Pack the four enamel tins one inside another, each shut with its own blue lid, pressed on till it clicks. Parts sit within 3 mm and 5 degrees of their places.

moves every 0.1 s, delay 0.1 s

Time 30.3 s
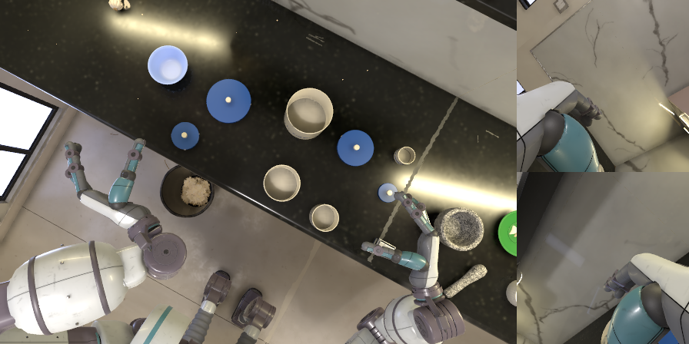C586 R570707235419511558558502581119t521486652i530630654m506630655e598808136 L418676274496506600599491504119t521513652i530370654m506370654e350639187

hold
R500498500 L500498500
R500494499e505491493 L500494499e500495499
R500488499e508483488 L499488499e500488498
R500482499e508477486 L499483498e500482498
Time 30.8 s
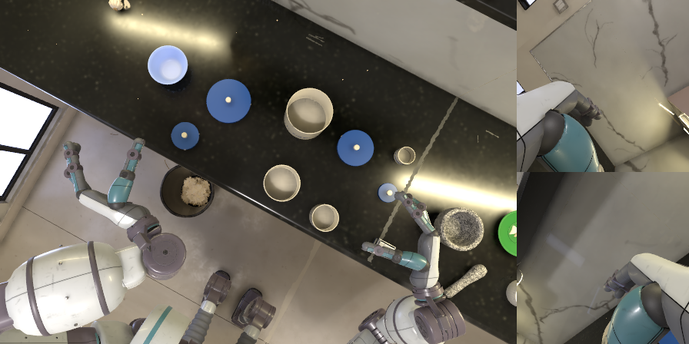C586 R570706235419511558558502581119t521486652i530630654m506630655e599806135 L418675274496506600599491504119t521513652i530370654m506370654e350638186

R499479499e507474488 L500479499e501479498
R500475499e508471490 L500475500e500478496
R500473500e508470493 L500473500e500478495
R500475500e506472494 L500476500e500478496
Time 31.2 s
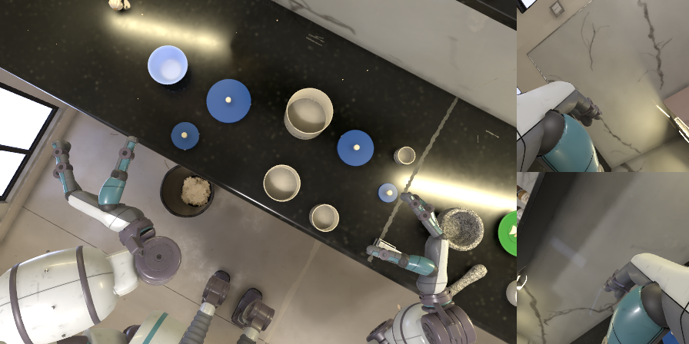C586 R570695234419511558558502581119t521486652i530630654m506630655e603795130 L418665273496506600599491504119t521513652i530370654m506370654e350630185

R500478500501500500500e503476494 L500479500501500500500e501478497
R500479500e502477494 L500479500e501479497
R500480500e502477495 L500480500e501479498
R500479500e502476495 L500479500e500479498
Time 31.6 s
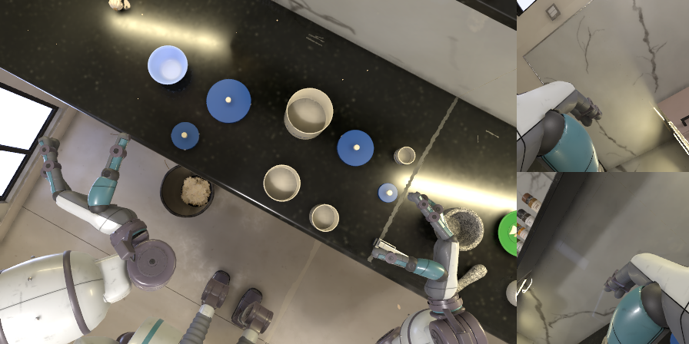C586 R569686234419511558558501581119t521486652i530630654m506630655e605784128 L418655273496505600599490504119t521513652i530370654m506370654e350621183

R500480500e502477495 L500480500e500479498
R500479500e502476496 L500478499e500479497
R500479500e502477496 L500479499e500479497
R500480500e501477496 L500480500e501478497
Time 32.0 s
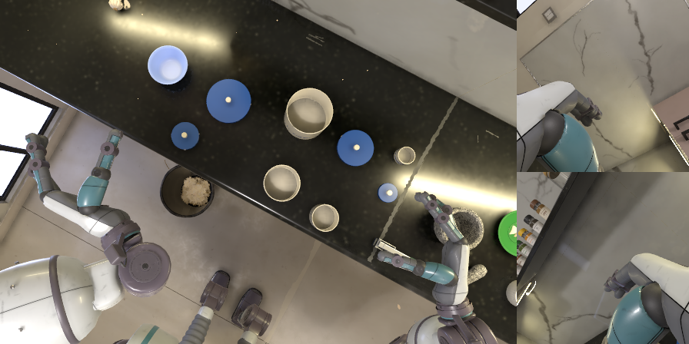C586 R569676234419510558558501581119t521486652i530630654m506630655e606772126 L418645273496505600599490504119t521513652i530370654m506370654e351610182

R500480499e501477495 L499480500e501478497
R500478499e502475495 L500479500e500478497
R500479500e501476495 L500480500e501478498
R500481500e500477495 L500480500e501478499
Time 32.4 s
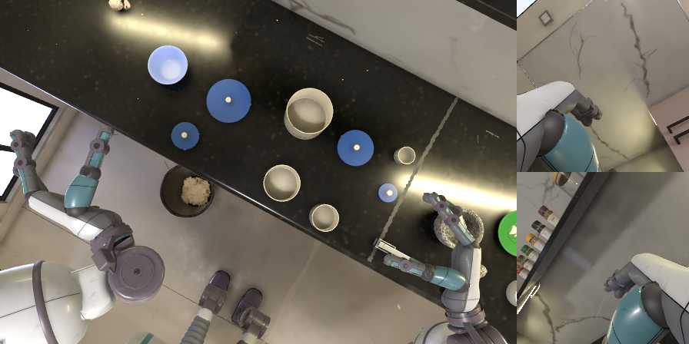C586 R569668234419511558558501581119t521486652i530630654m506630655e607764124 L417637273496505600599490504119t521513652i530370654m506370654e351603181

R500480500e500476494 L500479500e501477498
R500479500e500475494 L500479500e501476497
R500479500e500475493 L500480500e502475498
R500481500e500475492 L500480500e503474498
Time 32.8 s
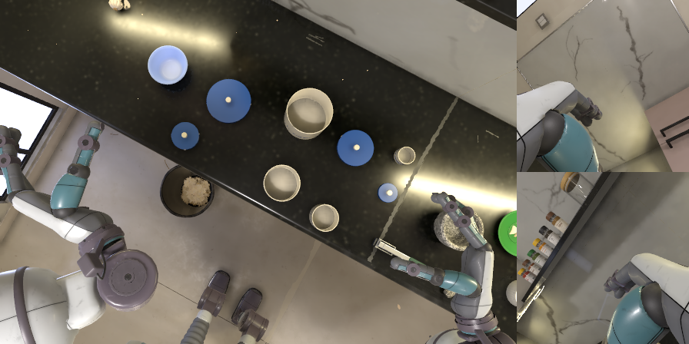C586 R569659234419510558558501581119t521486652i530630654m506630655e607754122 L417629273496505600599490504119t521513652i530370654m506370654e351593180

R501482500e499475490 L501482500e504474499
R501488501e497478488 L501487501e505474502
R501493502e497484489 L501492502499500500500e504480504
R501500502499500500500e499491492 L501498503e503490503
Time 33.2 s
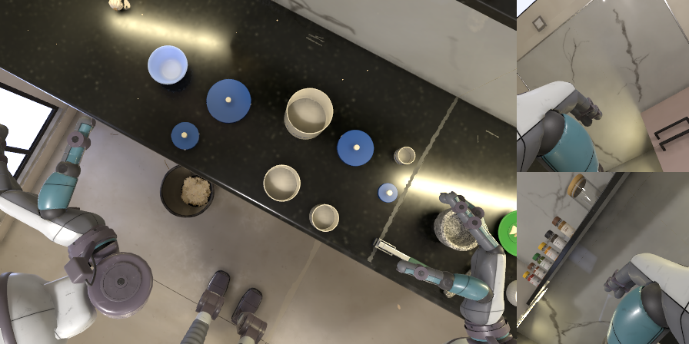C586 R569653234419511557558501582119t521486652i530630654m506630655e606744118 L418622273496505600599490504119t521513652i530370654m506370654e353582180

L501502502
hold
hold
hold
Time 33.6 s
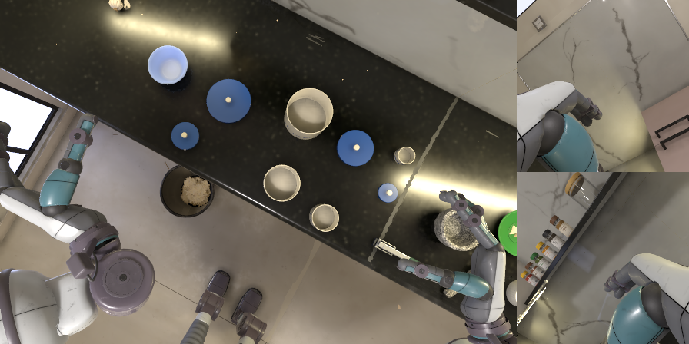C586 R570654235419511557558502582119t521486652i530630654m506630655e606742115 L418622274496506600599491504119t521513652i530370654m506370654e354580182

hold
R500499500i499500500m500495500
Ri496500500m500471496
Ri494500499m501438475
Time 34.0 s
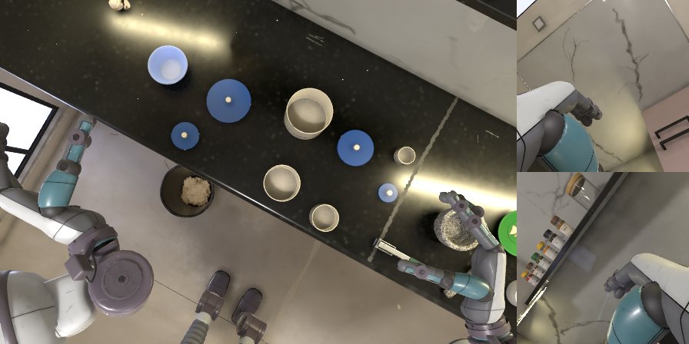C586 R570653235419511557558502581119t521486652i529630654m506627654e606742116 L418622274496506600599490504119t521513652i530370654m506370654e354580181

Ri493500499m502437452
Rm502459448
Rm502484468
hold
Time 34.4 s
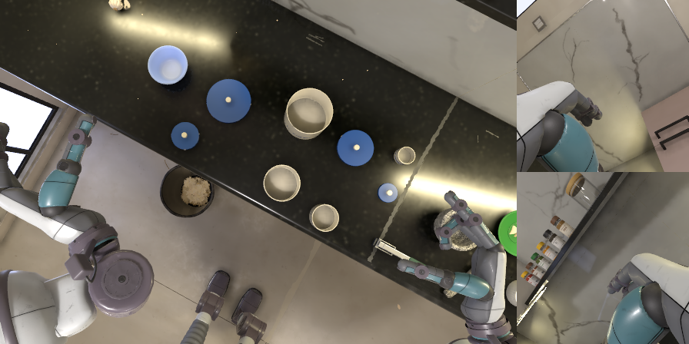C586 R570653235419511557558502582087t521486652i522629653m508558603e606742116 L418622274496506600599490504119t521513652i530370654m506370654e354580181

Rm501498493
Rm500499494
hold
hold
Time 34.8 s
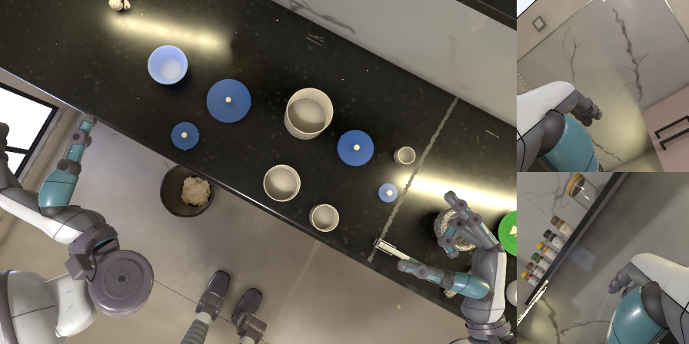C586 R570653235419511557558502582085t521486652i522630653m509555594e606742116 L418622274496506600599490504119t521513652i530370654m506370654e354580181

hold
R504512501498502499500t500503501i500489502
R509526502497503497500t500507501i500486502
R513539502496504495500t500510501i500485501
R516545503494505495500t500511500i500488500
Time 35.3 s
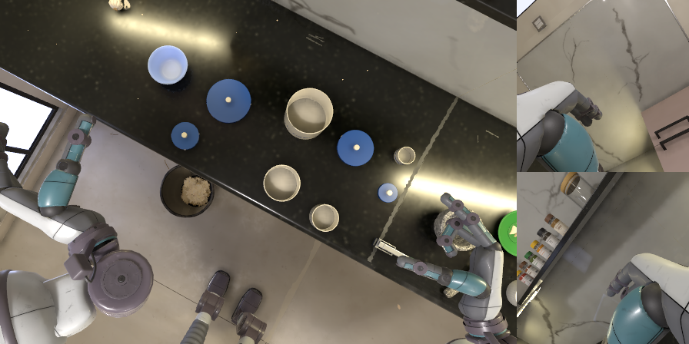C586 R571658235420514559560502580077t522489653i522620654m508554593e606744113 L418622274496506600599490504119t521513652i530370654m506370654e354580181

R517549503493505494500t500510500i500489500
R516550504494505494500t500510500i500489500
R516550504494505494500t500510500i500489500
R516550504493505494500t500511500i500489500
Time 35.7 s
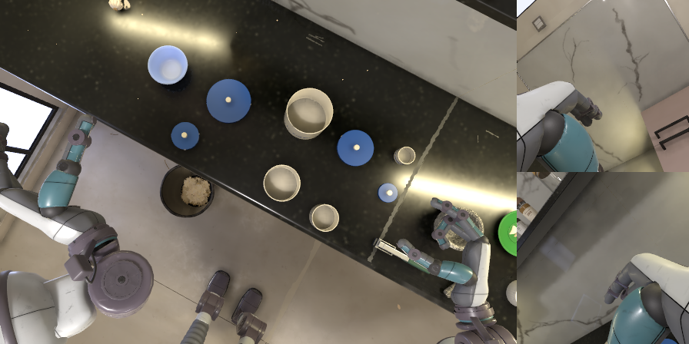C586 R579679237426525563565504576057t522502653i522605654m508554593e604748102 L418622274496506600599490504119t521513652i530370654m506370654e354580181

R517550504493506494500t500512500i500495500
R517550504494506494500t500512500i500495500 L500500500
R517550504494505494500t500511500i500496500
R516551504493505494500t500501500
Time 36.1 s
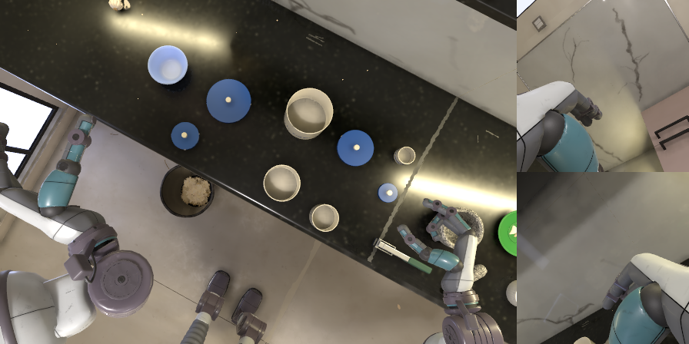C586 R586701239434537565571505570038t522516653i522596654m508554593e602752093 L418622274496506600599490504119t521513652i530370654m506370654e354580181

R516551505493506493500t500508499i501488499m500500497
R516550505494506493500t499500500i500499500m500500501
R516550504494505494500t500503500m500500501
R516550504493506494500
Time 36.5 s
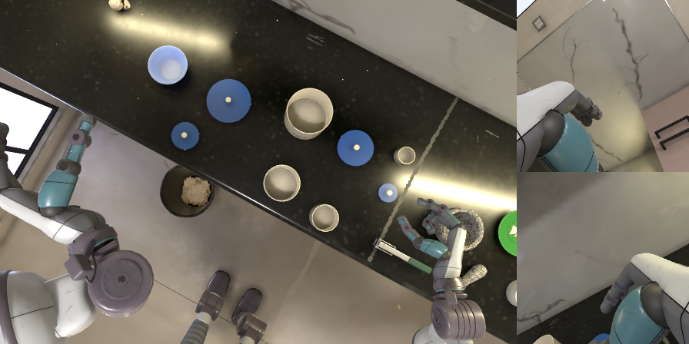C586 R593723241443549566577504564026t521524653i522587654m508554591e599755088 L418622274496506600599490504119t521513652i530370654m506370654e354580181

R516550504493506494500
R516551505494506494500
R516551505494505494500
R516550505494505494500
